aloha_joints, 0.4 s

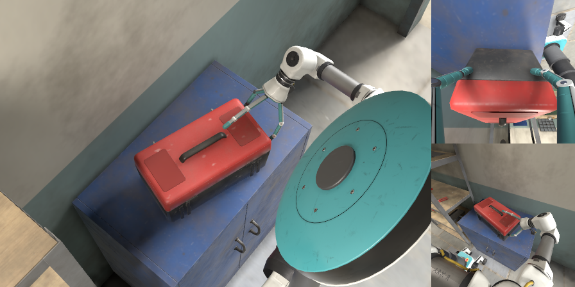R joints 83 92 -98 80 -46 77 22, 438 -475 1030, 16 62 -77, -74 59 32, 175, tips 0 -84 196, 68 39 200, -119 69 177. Torso joints 429. Base. Camera -60 295 2670, 29 -36 -89, -77 -63 0
[1.442, 1.605, -1.710, 1.397, -0.807, 1.337, 0.376, 1.00, 0.000, -0.084, 0.196, 0.068, 0.039, 0.200, -0.119, 0.069, 0.177, 0.429, 0.000, 0.000, 0.000]

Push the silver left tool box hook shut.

[1.442, 1.591, -1.709, 1.391, -0.804, 1.342, 0.359, 1.00, 0.000, -0.077, 0.202, 0.068, 0.040, 0.199, -0.119, 0.069, 0.177, 0.429, 0.000, 0.000, 0.000]
